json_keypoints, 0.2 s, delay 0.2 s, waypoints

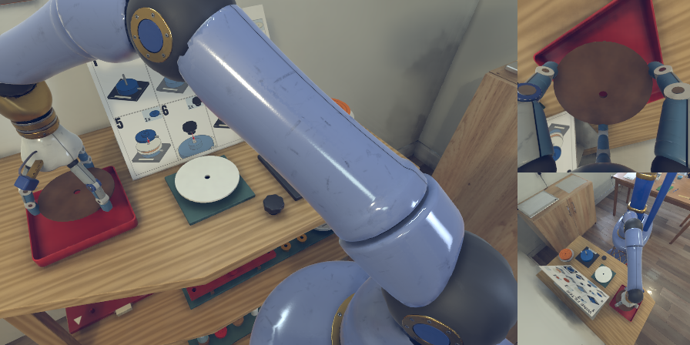R 610 221 64, 0 0 -100, 92 40 0, 129, tips 0 -74 148, 63 35 148, -62 35 148. Base. Camera 64 228 526, 54 -46 -70, -65 -76 0
{"arm": {"points": [609.5, 220.8, 183.9, 541.8, 191.5, 63.6, 677.9, 251.0, 64.2], "thumb": [0.0, -73.6, 147.5], "index": [62.6, 35.3, 147.8], "middle": [-62.4, 34.6, 148.1]}, "base": [0.0, 0.0, 0.000]}

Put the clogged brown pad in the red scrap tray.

{"arm": {"points": [605.9, 217.2, 168.9, 545.1, 190.7, 48.5, 668.1, 244.2, 49.3], "thumb": [0.0, -63.5, 149.5], "index": [50.4, 26.9, 150.5], "middle": [-52.0, 27.1, 150.2]}, "base": [0.5, 0.0, -0.001]}
